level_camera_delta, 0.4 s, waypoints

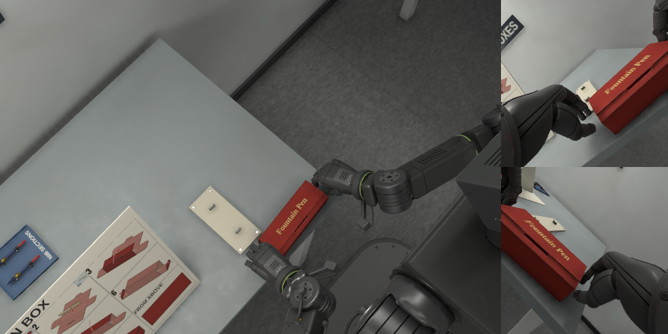R 140 1434 437, -23 97 8, -82 -24 51, 5, tips 12 26 104, 13 52 105, 5 37 62, -8 34 56, -18 33 50. L 17 1424 278, -14 97 20, 70 24 -67, 14, tips 12 -26 105, 18 -53 106, 4 -52 105, -10 -53 102, -24 -55 92. Base. Camera 1467, -1 95 32, 100 1 0

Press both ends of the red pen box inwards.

R500500500500500500499t500500500i500500500m500500501r500500500l500500500 L509464521500500500501t500500500i501499501m500500500r500500500l500500500 B500500500
